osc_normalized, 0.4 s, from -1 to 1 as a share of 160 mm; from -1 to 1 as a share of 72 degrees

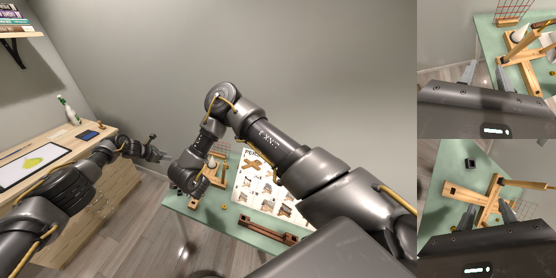R 508 -120 942, 58 -10 -81, 81 -2 59, 52. L 727 -32 948, 24 -67 -70, -94 -33 0, 43. Base. Head -23 39. Camera 129 -33 1521, 71 -30 -63, -39 -92 0

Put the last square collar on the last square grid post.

[0.018, 0.060, -0.070, -0.132, 0.018, 0.178, 0.06, 0.000, 0.000, 0.000, 0.000, 0.000, 0.000, 0.22, 0.000, 0.000, 0.000, 0.000, 0.000]
